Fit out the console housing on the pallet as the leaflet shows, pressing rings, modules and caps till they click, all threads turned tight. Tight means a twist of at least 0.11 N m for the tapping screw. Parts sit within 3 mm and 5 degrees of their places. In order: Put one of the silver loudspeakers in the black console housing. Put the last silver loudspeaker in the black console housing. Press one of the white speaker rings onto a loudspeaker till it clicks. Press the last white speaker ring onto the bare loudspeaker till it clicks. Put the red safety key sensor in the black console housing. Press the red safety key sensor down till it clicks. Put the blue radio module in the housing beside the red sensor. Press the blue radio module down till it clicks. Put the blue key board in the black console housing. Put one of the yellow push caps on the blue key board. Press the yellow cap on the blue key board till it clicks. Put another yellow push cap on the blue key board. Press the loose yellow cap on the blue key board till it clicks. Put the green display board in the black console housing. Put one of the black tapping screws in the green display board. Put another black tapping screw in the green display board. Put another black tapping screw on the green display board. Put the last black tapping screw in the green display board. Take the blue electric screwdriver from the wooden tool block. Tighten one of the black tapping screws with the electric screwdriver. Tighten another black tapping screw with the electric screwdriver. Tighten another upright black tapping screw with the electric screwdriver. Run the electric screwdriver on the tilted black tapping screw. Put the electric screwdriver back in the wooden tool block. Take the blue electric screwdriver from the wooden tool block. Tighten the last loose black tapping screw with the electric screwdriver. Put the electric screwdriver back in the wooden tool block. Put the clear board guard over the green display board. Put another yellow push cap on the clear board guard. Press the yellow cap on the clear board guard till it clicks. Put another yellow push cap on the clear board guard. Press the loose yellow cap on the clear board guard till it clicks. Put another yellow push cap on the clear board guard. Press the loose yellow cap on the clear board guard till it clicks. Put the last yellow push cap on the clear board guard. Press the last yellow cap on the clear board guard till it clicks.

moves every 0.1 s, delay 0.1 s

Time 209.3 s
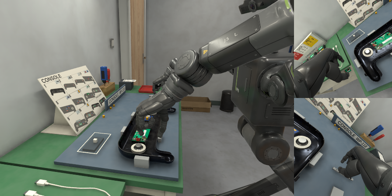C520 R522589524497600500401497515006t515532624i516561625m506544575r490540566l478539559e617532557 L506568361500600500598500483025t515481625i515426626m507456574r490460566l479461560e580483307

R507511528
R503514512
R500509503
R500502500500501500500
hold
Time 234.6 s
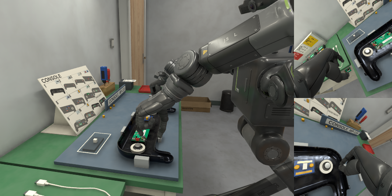C520 R515585488498600502431497572000t515538624i516552626m506544573r491540565l479539558e572536537 L506568361500600500598500483025t515481625i515426626m507456574r490460566l479461560e580483307

hold
hold
Ri500498500
hold
R501500501
R505501509t500500499i500500499
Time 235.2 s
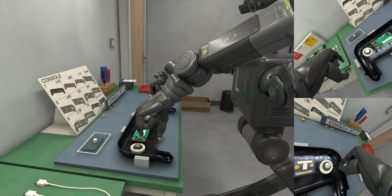C520 R515585488498600502431497572000t515539625i516552626m506544573r491540565l479539558e572536537 L506568361500600500598500483025t515481625i515426626m507456574r490460566l479461560e580483307

R510503519t500497500i500505500m500500501r499500501l500500501
R516505533499500500500t500495500i499509500
R520506543t500496500m500500501r500500501
R523507550499500499500
R524507550499500499500
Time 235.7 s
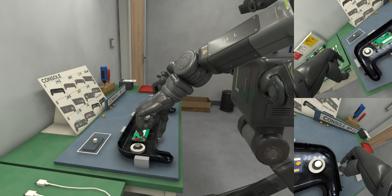C520 R520587499498600502431498572001t515535624i516557626m506544574r490540566l479539559e583536545 L506568361500600500598500483025t515481625i515426626m507456574r490460566l479461560e580483307

R523508549
R522507547
R517506538499500500500
R513504527
R506502514
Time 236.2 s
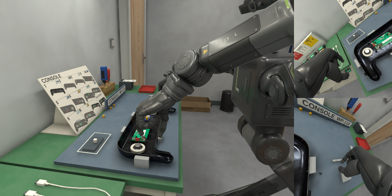C520 R531592523499600500431500572003t515534624i516560626m506544574r490540566l479539559e612537556 L506568361500600500598500483025t515481625i515426626m507456574r490460566l479461560e580483307

R502500505
hold
hold
hold
hold
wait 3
